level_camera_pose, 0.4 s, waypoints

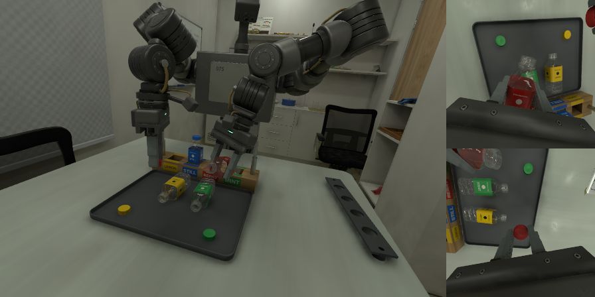R -141 198 459, 3 100 -3, 5 -3 -100, 30. L 12 237 515, -29 95 -10, -77 -18 61, 45. Base. Camera 370, 3 33 94, 100 -9 0
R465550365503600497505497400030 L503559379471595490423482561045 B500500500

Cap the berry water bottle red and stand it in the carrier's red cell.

R472526377518598490543483412000 L494546382432573496469475592043
